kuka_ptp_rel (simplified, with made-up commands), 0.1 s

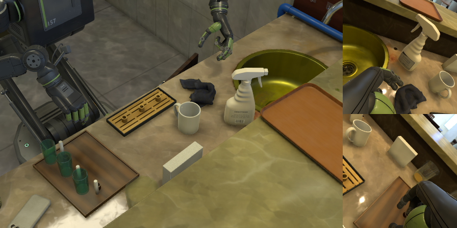R joints 78 64 -68 123 -115 75 -135, 463 -228 130, 0 0 -100, 97 23 0, 18, tips 15 24 125, 15 69 126, 6 43 74, -10 40 67, -21 40 59. L joints 52 69 -43 93 102 -56 49, 533 302 142, 0 -81 -59, -94 -20 28, 64, tips 15 -7 124, 24 -86 125, 6 -86 125, -10 -40 66, -21 -39 60. Torso joints 259. Base. Camera 1336 -747 1153, -48 51 -71, 71 70 2

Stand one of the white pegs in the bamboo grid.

R: PTP_REL {A1 -0.47, A2 2.02, A3 0.27, A4 -0.10, A5 0.28, A6 -0.26, A7 0.07}
L: GRIP(64.4)
